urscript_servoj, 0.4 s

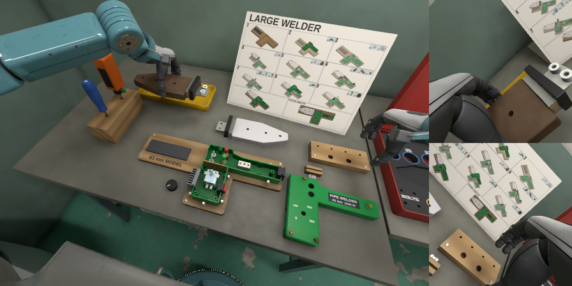R joints -42 125 42 123 57 -51 81, 524 -260 903, 0 0 -100, 100 0 0, 64, tips 15 7 124, 24 86 126, 6 87 126. L joints 90 55 -78 100 58 -67 48, 612 287 905, 0 -1 -100, -100 0 0, 78, tips 15 0 126, 24 -93 126, 6 -93 125. Torso joints 220. Base. Head 16 53. Camera 177 21 1264, 57 16 -80, 28 -96 0
servoj([-0.7379, 2.1861, 0.7335, 2.1487, 0.9983, -0.8977, 1.4058]) # right
rq_move(84) # right
set_thumb([0.015, 0.007, 0.124]) # right
set_index([0.024, 0.086, 0.126]) # right
set_middle([0.006, 0.087, 0.126]) # right
servoj([1.5769, 0.9685, -1.3555, 1.7408, 1.0045, -1.1737, 0.8398]) # left
rq_move(49) # left
set_thumb([0.015, 0.000, 0.126]) # left
set_index([0.024, -0.093, 0.126]) # left
set_middle([0.006, -0.093, 0.125]) # left
set_torso([0.220])
set_base([0.000, 0.000, 0.0000])
set_head([0.2800, 0.9316])

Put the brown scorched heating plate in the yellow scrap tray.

servoj([-0.7363, 2.1830, 0.7327, 2.1514, 0.9975, -0.8979, 1.4054]) # right
rq_move(83) # right
set_thumb([0.015, 0.006, 0.125]) # right
set_index([0.024, 0.087, 0.126]) # right
servoj([1.6325, 0.7888, -1.3375, 1.2537, 1.1240, -1.0668, 0.5156]) # left
rq_move(88) # left
set_thumb([0.016, -0.044, 0.122]) # left
set_index([0.023, -0.067, 0.125]) # left
set_middle([0.006, -0.069, 0.121]) # left
set_head([0.2816, 0.9305])
